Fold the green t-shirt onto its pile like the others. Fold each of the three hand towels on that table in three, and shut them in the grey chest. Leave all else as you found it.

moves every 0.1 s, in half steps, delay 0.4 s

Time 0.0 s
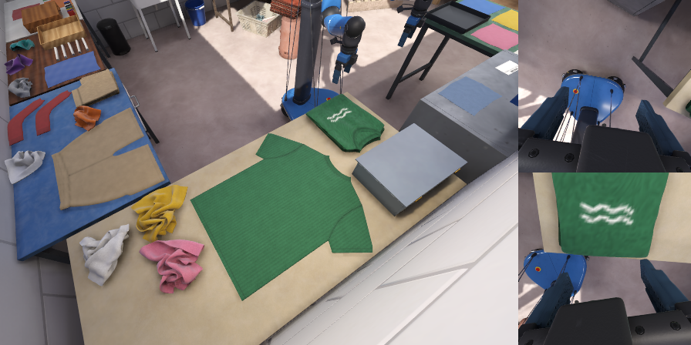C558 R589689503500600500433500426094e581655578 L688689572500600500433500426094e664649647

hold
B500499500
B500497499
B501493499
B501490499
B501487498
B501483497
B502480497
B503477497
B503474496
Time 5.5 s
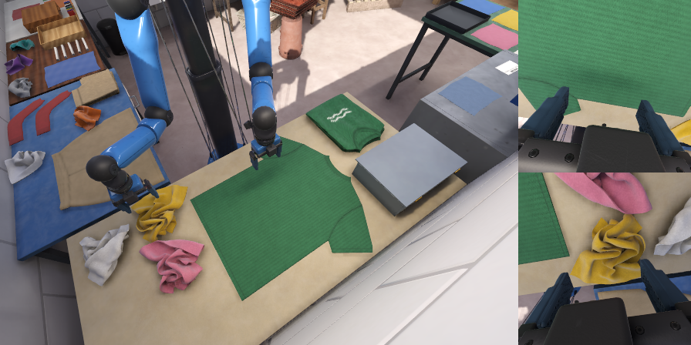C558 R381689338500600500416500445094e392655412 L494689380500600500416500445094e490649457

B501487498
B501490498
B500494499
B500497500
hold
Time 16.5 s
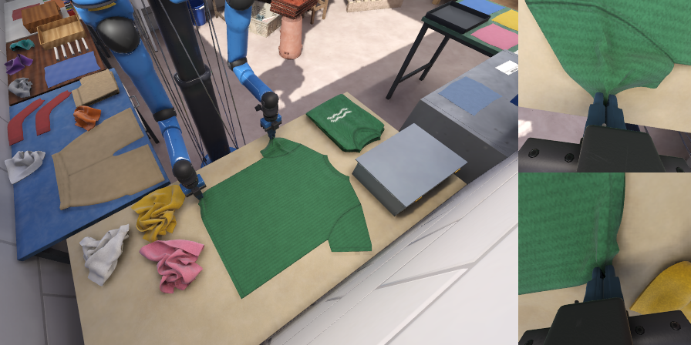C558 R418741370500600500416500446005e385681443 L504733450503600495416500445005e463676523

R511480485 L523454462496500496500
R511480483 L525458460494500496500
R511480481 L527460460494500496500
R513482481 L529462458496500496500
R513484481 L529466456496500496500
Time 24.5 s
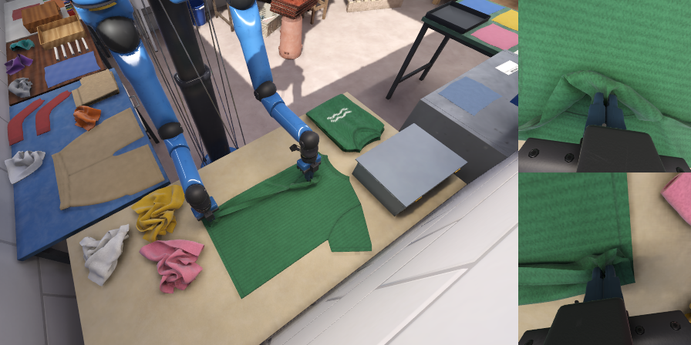C558 R434742343500600500416500446005e399677415 L545738388510598485416500446005e497674465

hold
hold
R500500498500500500510 L500500500500500500507
R498500496500500500519 L502500500500500500518
R496500494 L502500498
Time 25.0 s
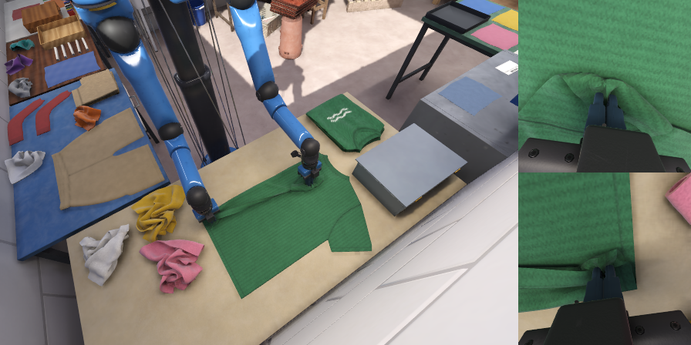C558 R435744343500600500416500446005e399677414 L546744386509599486416500446005e499672461

R496500494500500500530 L502500498500500500530
R496500494
R496500494 L502498498
R496500494
R498496496 L502496498
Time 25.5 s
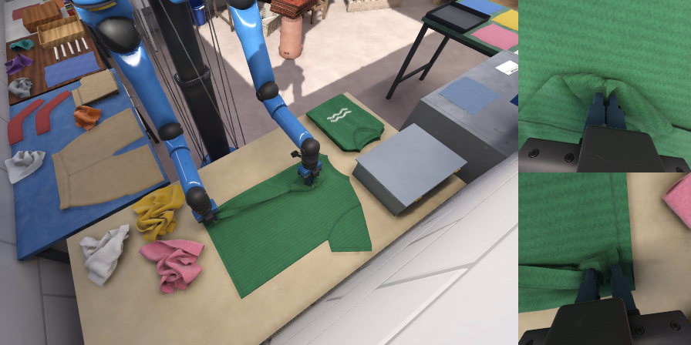C558 R434744342500600500416500446035e399677413 L546745386509599486416500446021e499672461

R500484496 L502482496
R502468496500500500504 L504462496500500500505
R500452498 L502444500502500502500
R498442502500500500506 L501434512504500502507
R494444506 L501434536504500504500
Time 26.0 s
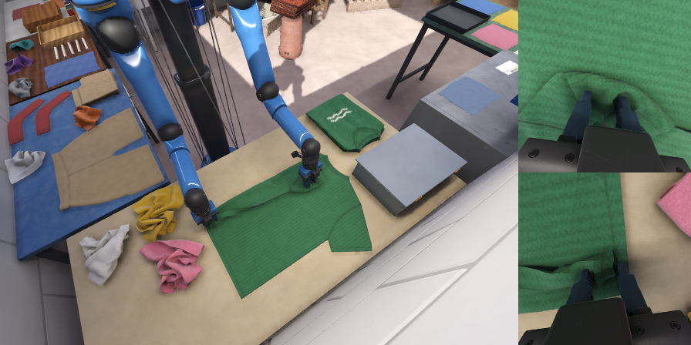C558 R433743340500600500416500446037e399677412 L546743385509598486416500446035e500672461

R491450511 L503442560506500506508
R489458515 L502458574508500505500
R487466517 L502472580510500505500
R486476521 L500484582511500507500
R484482525 L500492580508500505500
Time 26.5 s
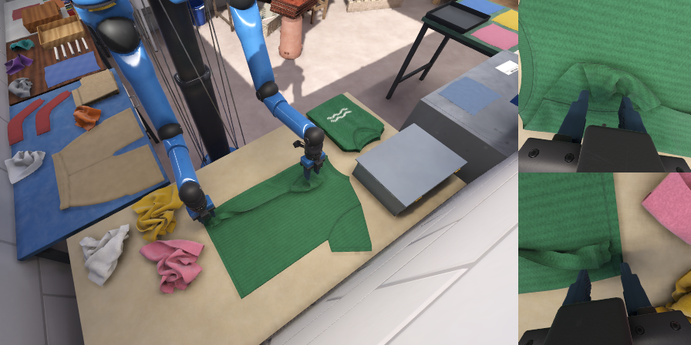C558 R432729341500600500416500446043e399677413 L547726392507599489416500446044e499673465

R480484530 L500496582508500505500
R478488532 L500498582508500505500
R482494529 L501500570506500504500
R486498523 L500500550504500502500
L500500526
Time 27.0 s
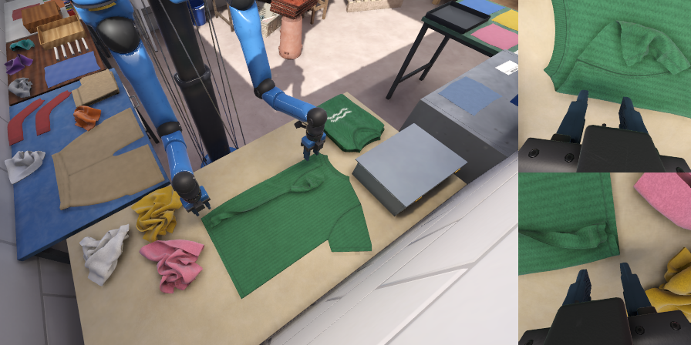C558 R428722347500600500416500446043e396679419 L547722414502600496416500446044e495677476

R498500502
hold
hold
R502508498 L504510500
R504520496500500500497 L510520501500500500496
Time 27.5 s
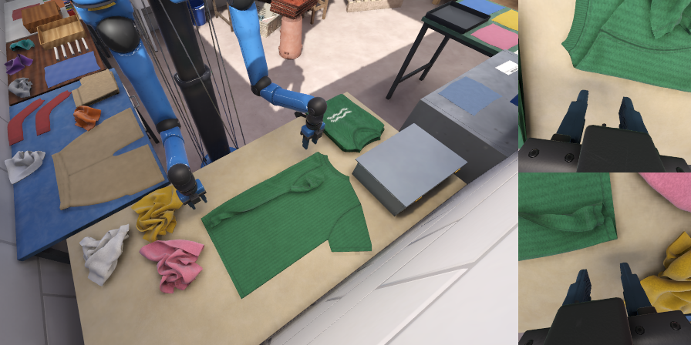C558 R425721352500600500416500446043e393680424 L547722425500600499416500446044e492679481

R505534492 L516532501
R507542487 L522542498500500500494
R509546485 L522546498
R511546487 L522546496
R509546489500500500496 L524546498500500500497
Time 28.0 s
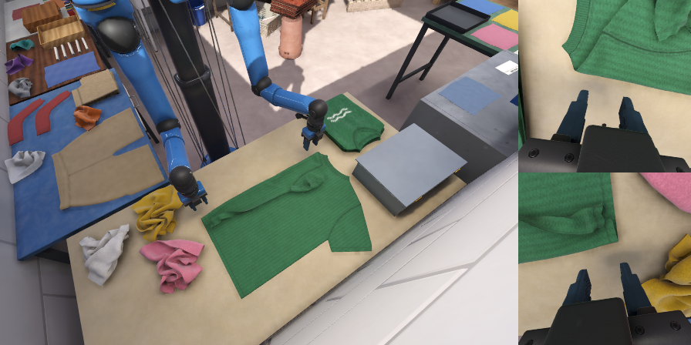C558 R426726351500600500416500446043e394680423 L550726425500600500416500446044e493679481

R507544489500500500495 L522544500500500500496
R507536489 L518534499
R506526494 L512524499
R502516498 L506516500
R500508500 L502510500
